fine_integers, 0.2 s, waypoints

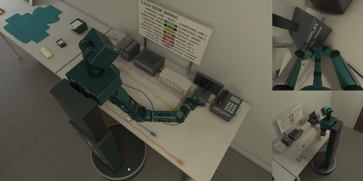R 512 -358 53, 74 -1 -67, -67 1 -74, 0, tips 0 -8 153, 7 4 153, -6 4 154. Base. Camera -262 -474 1292, 41 34 -85, 62 -79 -3
51214,-35784,5279,-17173,17424,-7690,0,0,-776,15317,711,411,15327,-632,365,15378,0,0,0

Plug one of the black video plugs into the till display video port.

51640,-35788,5268,-17170,17425,-7683,0,0,-322,15125,176,48,15041,-32,-35,14978,1,0,0
